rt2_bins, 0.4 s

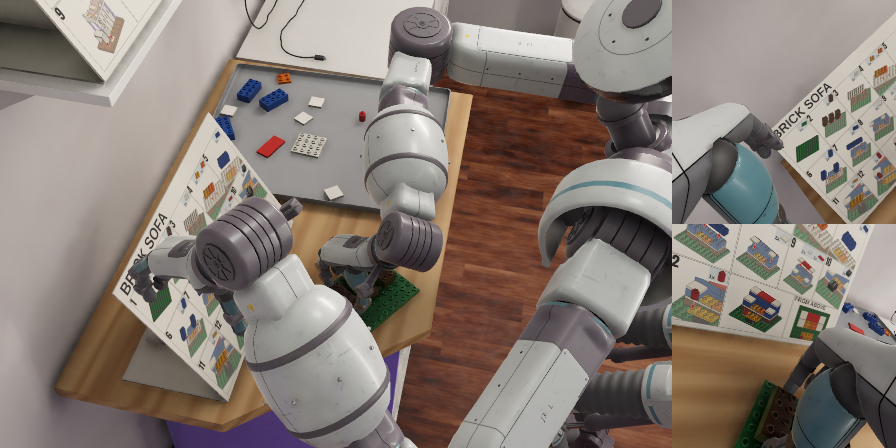R 500 316 42, 0 1 -100, 96 -29 0, 38, tips 22 18 153, 21 97 154, 9 55 79. L 579 605 302, 0 0 -100, -100 0 0, 119, tips 21 14 152, 30 -130 154, 6 -130 154. Base. Camera 107 1064 1183, 32 -58 -75, -87 -49 1

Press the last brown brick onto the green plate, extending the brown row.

0 129 127 127 128 126 131 207 127 128 128 128 128 128 128 128 128 128 128 128 128 128 128 0 128 128 128 128 128 128 128 128 128 128 128 128
